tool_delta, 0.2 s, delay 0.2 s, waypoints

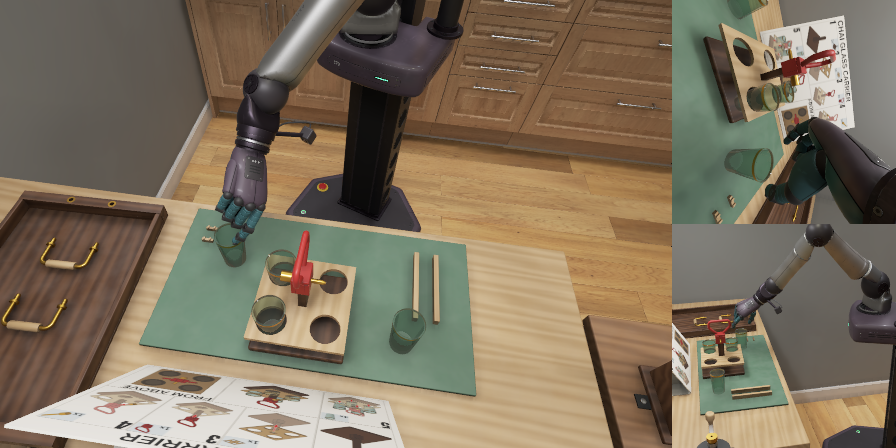R -159 600 462, -51 85 -15, 29 0 -96, 45, tips 15 6 124, 15 88 126, 6 44 74, -10 40 66, -21 39 60. Camera 734, 4 79 61, 100 -5 0

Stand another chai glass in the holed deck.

R500497501500498499499t500501500i500501500m500500500r500500498l500500499
